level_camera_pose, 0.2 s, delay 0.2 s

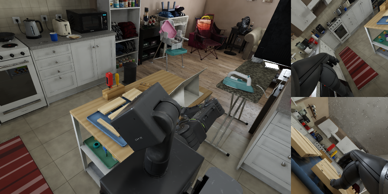R 185 769 977, -59 64 49, -57 -76 30, 44, tips 12 11 104, 18 67 105, 3 68 105, -10 68 102, -23 70 92. L -433 526 222, 0 100 0, 73 0 -68, 81, tips 13 10 103, 18 -89 104, 3 -90 105, -11 -90 102, -24 -88 86. Base. Camera 1646, 4 57 82, 100 -7 0
R546692494441564549443424530044t500500500i500500500m500500500r500500500l500500500 L392632306500600500573500432081t500500500i500500500m500500500r500500500l500500500 B500500500

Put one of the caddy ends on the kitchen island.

R551690497441564548450423541044
